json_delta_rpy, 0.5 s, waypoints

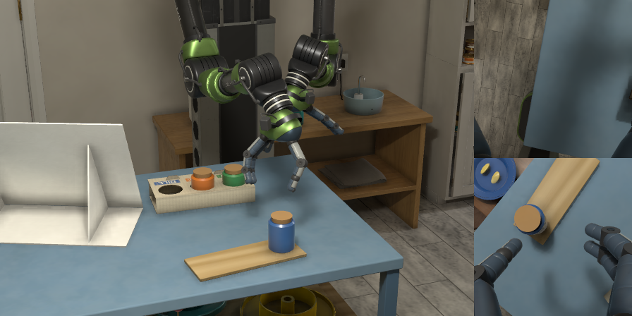R 748 -192 139, 29 -30 -91, -70 -72 1, 76, tips 0 -47 145, 12 46 147, -12 46 146. L 467 2 94, 33 10 -94, 11 -99 -7, 126, tips 0 102 127, 12 -103 129, -12 -102 129. Base. Camera 2184 -733 807, -88 29 -37, 31 95 -1

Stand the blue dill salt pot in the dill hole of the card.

{"right": {"position": {"x": 56.9, "y": 2.9, "z": -0.1}, "rotation": {"roll": 0.2, "pitch": -0.6, "yaw": 0.2}, "grip": 0.61, "thumb": {"thumb_x": 0.0, "thumb_y": 0.1, "thumb_z": 0.0}, "index": {"index_x": 0.0, "index_y": 0.4, "index_z": -0.2}, "middle": {"middle_x": 0.0, "middle_y": 0.2, "middle_z": -0.2}}, "left": {"position": {"x": -0.1, "y": -0.1, "z": 0.0}, "rotation": {"roll": 0.0, "pitch": 0.1, "yaw": 0.0}, "thumb": {"thumb_x": 0.0, "thumb_y": 0.6, "thumb_z": -0.5}, "index": {"index_x": 0.0, "index_y": 0.1, "index_z": 0.1}, "middle": {"middle_x": 0.0, "middle_y": -0.1, "middle_z": -0.1}}, "base": {"forward": 0.0, "left": 0.1, "turn_left": 0.0}}
